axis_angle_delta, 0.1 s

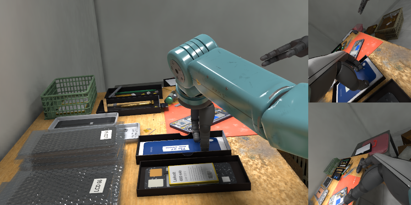R 447 -24 122, 43 87 -24, 82 -49 -30, 96, tips 15 -12 123, 21 106 124, 4 106 125. L 429 341 19, 0 -2 -100, -67 74 -1, 41, tips 15 -18 124, 21 -73 125, 4 -75 126. Camera 41 855 330, 67 -66 -32, -72 -69 -8

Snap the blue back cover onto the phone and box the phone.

right position: 0.0 0.0 0.0
left position: -0.1 0.0 -0.2; rotation: -1.00 -0.02 -0.09 0.3; gripper: 2.6; thumb: 0.1 -1.2 -0.2; index: 0.0 0.5 0.0; middle: 0.0 0.5 -0.1
